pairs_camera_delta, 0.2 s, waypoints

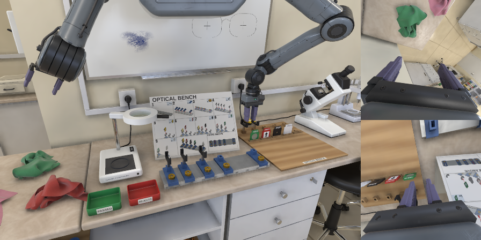R 347 -9 1083, 1 92 38, -95 13 -28, 28. L -579 -136 900, -55 80 25, -66 -23 -72, 94. Base. Camera 562, -2 -92 -39

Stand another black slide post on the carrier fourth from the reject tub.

R: position x=+36 y=-18 z=+45 rotation rx=+0.0 ry=+0.0 rz=-0.1 | L: position x=+0 y=+0 z=+0 | base forward=+0 left=+0 turn_left=+0.0
